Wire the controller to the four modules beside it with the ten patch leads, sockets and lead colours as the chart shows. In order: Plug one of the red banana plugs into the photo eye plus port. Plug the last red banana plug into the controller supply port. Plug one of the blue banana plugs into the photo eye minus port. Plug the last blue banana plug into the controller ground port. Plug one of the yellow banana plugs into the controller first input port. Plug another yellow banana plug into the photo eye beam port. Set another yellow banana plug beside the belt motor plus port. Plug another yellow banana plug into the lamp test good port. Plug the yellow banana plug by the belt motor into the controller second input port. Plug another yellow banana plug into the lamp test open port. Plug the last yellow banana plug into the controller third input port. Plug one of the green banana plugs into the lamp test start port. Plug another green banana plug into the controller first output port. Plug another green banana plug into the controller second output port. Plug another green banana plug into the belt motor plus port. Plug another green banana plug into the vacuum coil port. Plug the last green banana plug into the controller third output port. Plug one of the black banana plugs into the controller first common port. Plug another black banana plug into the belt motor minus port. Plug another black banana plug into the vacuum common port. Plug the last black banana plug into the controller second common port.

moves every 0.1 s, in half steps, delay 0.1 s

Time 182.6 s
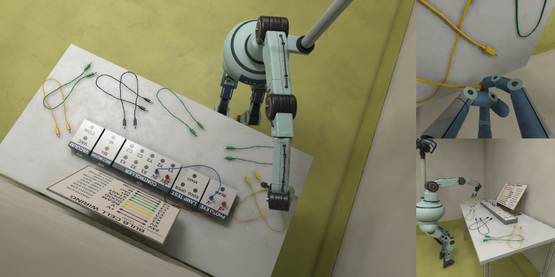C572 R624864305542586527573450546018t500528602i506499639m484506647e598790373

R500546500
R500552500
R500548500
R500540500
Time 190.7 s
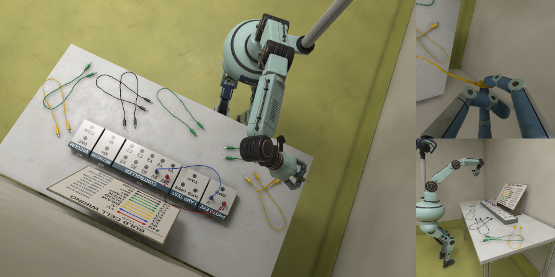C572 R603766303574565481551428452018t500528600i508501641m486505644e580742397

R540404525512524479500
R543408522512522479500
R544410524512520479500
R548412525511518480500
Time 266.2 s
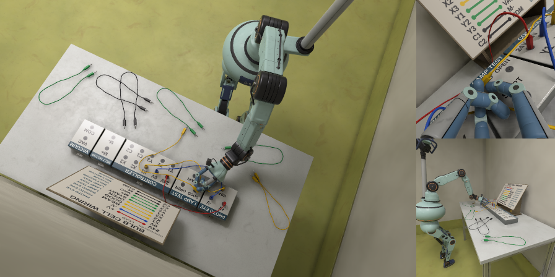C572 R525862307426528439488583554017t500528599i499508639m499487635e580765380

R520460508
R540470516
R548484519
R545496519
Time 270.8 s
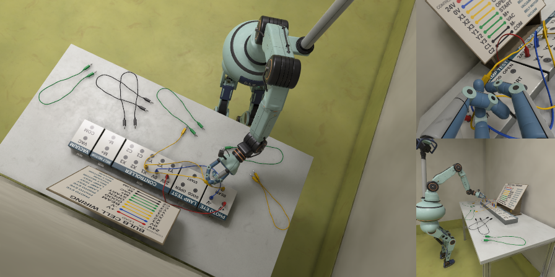C572 R535843311426530440491585552017t500528599i499508639m499487635e587748389

R466422506484514473500
R461428509483514472500
R459432510483514472500
R459436513484514473500
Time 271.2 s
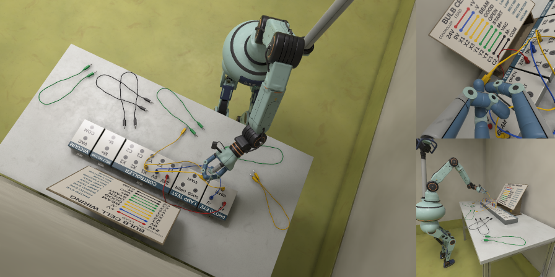C572 R528825313427537443513590542017t500528599i498508638m500487635e586735401

R459436513486514472500
R458436515484514470500
R455434515483514472500
R454432516484514473500
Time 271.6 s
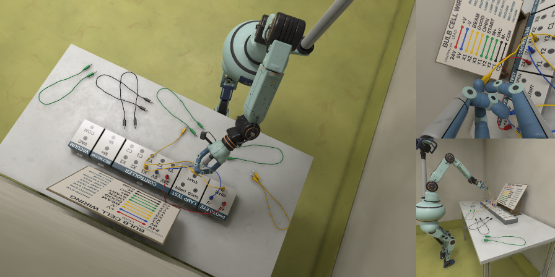C572 R519812316430546445536589528017t500528599i498508638m500487635e584726412

R455434518484514473500
R458438517487512476500
R463446515490508482500
R480468506494504489500
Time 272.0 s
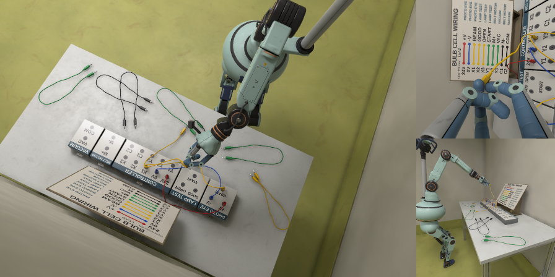C572 R509797320434553446555582513017t500528599i498508638m500487635e583721421

hold
R500500500
hold
R499500501
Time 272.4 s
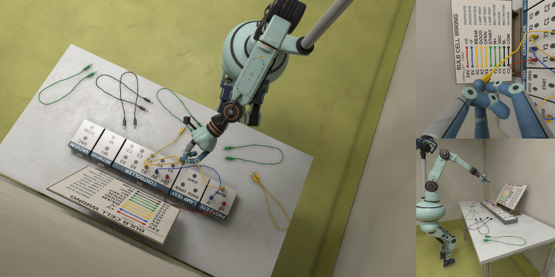C572 R507793320436555445560580510017t500528599i498508638m500487635e583720423

B499497500
B498493500
B496488500
B495482500
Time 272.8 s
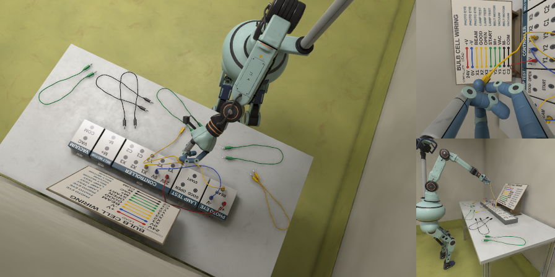C572 R506793321436554446559580510017t500528599i498508638m500487635e581720424

B493477500
B492474500
B491470500
B490468500
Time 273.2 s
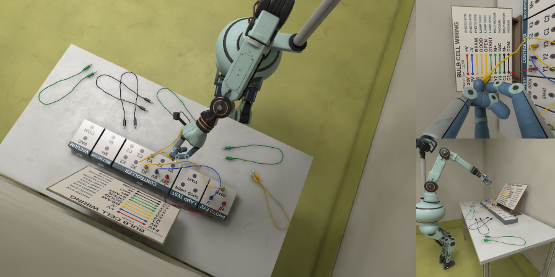C572 R495793326436554446559580510017t500528599i498508638m500487635e569720429

B489466500
B489464500
B489463500
B489464500
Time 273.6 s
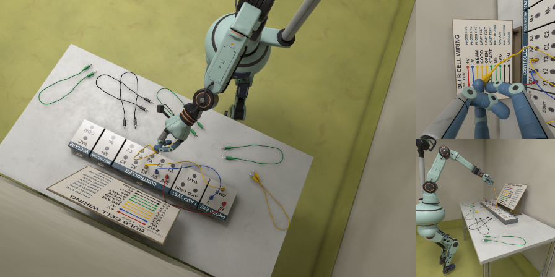C572 R482793331436554446559580510017t500528599i498508638m500487635e558720434

B490466501
B491469501
B491471500
B492475500
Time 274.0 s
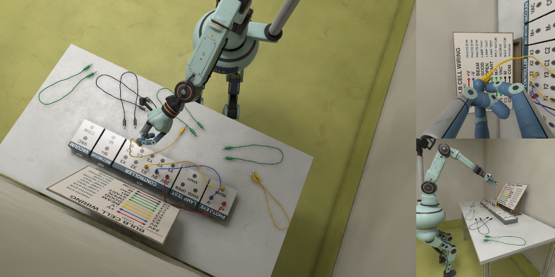C572 R467793337436555445559580510017t500528599i498508638m500487635e543720440

B493478500
B495483500
B496488500
B498494500
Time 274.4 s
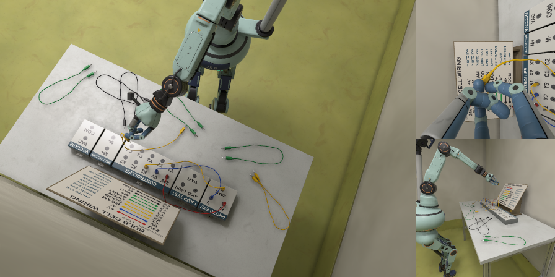C572 R458793341436555445559580510017t500528599i498508638m500487635e534720444

hold
hold
hold
hold
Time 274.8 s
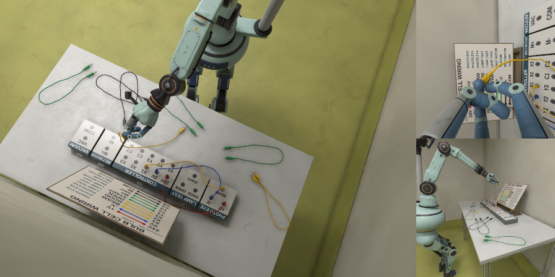C572 R457793342436554445559580510017t500528599i498508638m500487635e533720444

hold
R499500530497512492500
R496502561493524485500
R495506574493530482500
